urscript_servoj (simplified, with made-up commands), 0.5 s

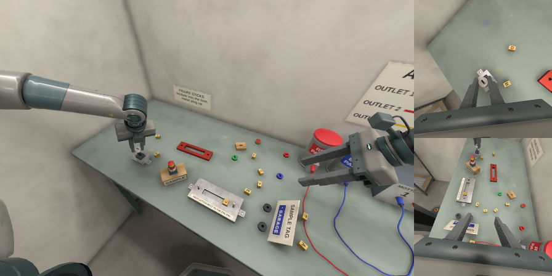R joints 43 67 -24 140 -82 82 -4, 430 -235 1051, 21 53 -82, 93 -36 0, 69. L joints 108 52 -124 121 -107 83 105, 548 377 926, 16 35 -92, 58 -79 -20, 26. Torso joints 706. Base. Head 8 44. Camera 135 11 1435, 71 10 -70, 14 -99 0
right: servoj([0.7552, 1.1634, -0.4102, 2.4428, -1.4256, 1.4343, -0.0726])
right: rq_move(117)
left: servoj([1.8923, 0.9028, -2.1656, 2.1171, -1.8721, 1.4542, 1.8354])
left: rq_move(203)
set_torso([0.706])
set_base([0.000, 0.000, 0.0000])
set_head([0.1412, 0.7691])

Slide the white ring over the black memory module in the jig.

right: servoj([0.7587, 1.1597, -0.4128, 2.4398, -1.4266, 1.4376, -0.0719])
left: servoj([1.8791, 0.9226, -2.1710, 2.1655, -1.9630, 1.4407, 1.8972])
left: rq_move(255)
set_base([0.000, 0.000, 0.0003])
set_head([0.1435, 0.7678])
